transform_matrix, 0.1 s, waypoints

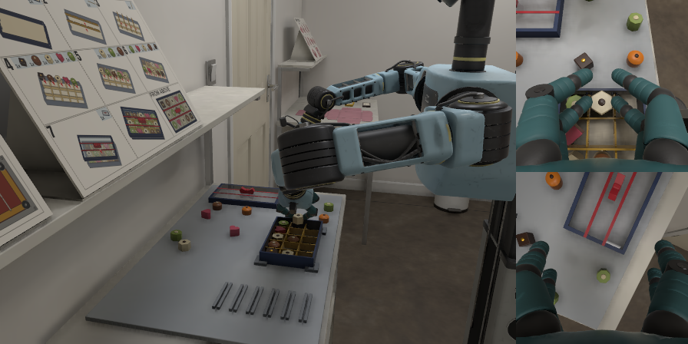R 462 -315 944, 38 18 -91, 42 -91 0, 112, tips 19 -66 131, 19 66 131, -19 66 131, -19 -66 131. L 396 -90 895, 0 -73 -68, -100 0 0, 20, tips 19 18 131, 19 -18 131, -19 -19 131, -19 19 131. Base. Camera 250 999 1364, 22 -92 -32, -97 -23 1
right matrix: 0.822 0.421 0.383 0.462 0.381 -0.907 0.179 -0.315 0.423 -0.002 -0.906 0.944; gripper: 0.112; thumb: 0.019 -0.066 0.131; index: 0.019 0.066 0.131; middle: -0.019 0.066 0.131; ring: -0.019 -0.066 0.131
left matrix: -0.002 -1.000 -0.004 0.396 -0.682 0.004 -0.731 -0.090 0.731 0.001 -0.682 0.895; gripper: 0.020; thumb: 0.019 0.018 0.131; index: 0.019 -0.018 0.131; middle: -0.019 -0.019 0.131; ring: -0.019 0.019 0.131
base: 0.000 0.000 0.000

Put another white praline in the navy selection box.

right matrix: 0.827 0.413 0.382 0.462 0.373 -0.911 0.177 -0.314 0.421 -0.004 -0.907 0.944
left matrix: -0.001 -1.000 -0.002 0.397 -0.679 0.003 -0.734 -0.091 0.734 0.001 -0.679 0.883; middle: -0.019 -0.008 0.128; ring: -0.019 0.008 0.128
base: 0.001 -0.001 0.000
